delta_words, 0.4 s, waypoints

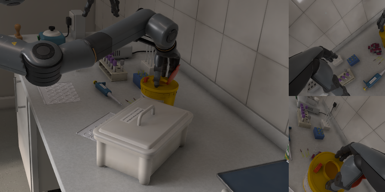R 98 502 1220, -2 100 3, 39 -2 92, 72, tips 18 3 124, 28 90 125, 6 93 127, -13 40 66. L -131 363 1463, 0 100 0, -92 0 -39, 96, tips 17 13 122, 29 -106 123, 6 -107 125, -18 -107 121. Camera 652, 3 42 91, 100 -8 0

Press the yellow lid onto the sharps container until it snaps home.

R left 2 down 10 near 2 tipnear 1 tipleft 1 close 3t499509500i500497499m500504499r500500499 L left 1 away 1 tipaway 0
